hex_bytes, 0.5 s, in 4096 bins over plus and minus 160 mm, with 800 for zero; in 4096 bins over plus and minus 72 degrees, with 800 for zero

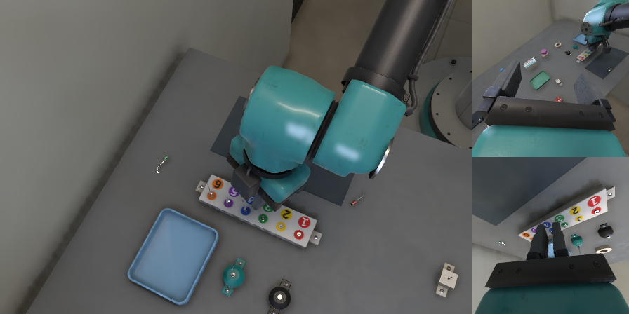R -2 608 203, -16 98 -13, 65 0 -76, 12. L 374 363 175, -85 24 -47, -35 42 84, 94. Camera 656, -5 92 39, 100 6 0

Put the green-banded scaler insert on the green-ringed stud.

6255385807AA70179ADF0800800800800800800000
